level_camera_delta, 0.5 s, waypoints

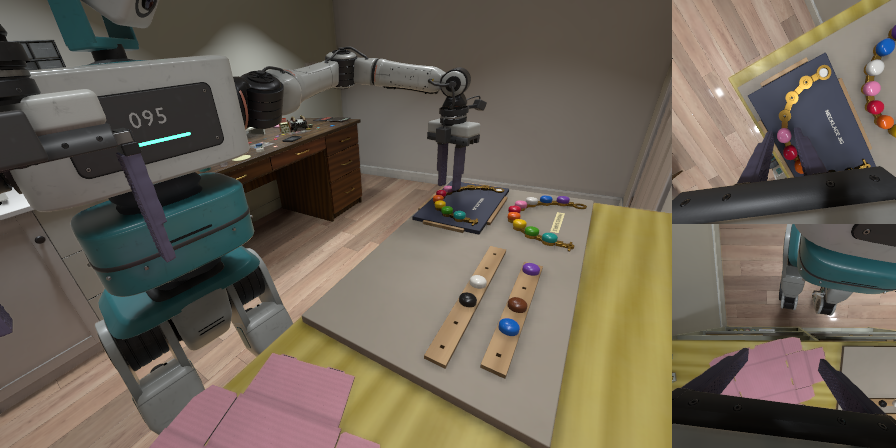R -260 168 250, 0 100 0, 72 0 69, 128. L 281 342 830, 0 100 0, 53 0 -85, 38. Base. Camera 1221, -5 47 88, 99 10 0

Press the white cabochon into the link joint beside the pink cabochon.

R500500500 L494474469500500500500 B500500500
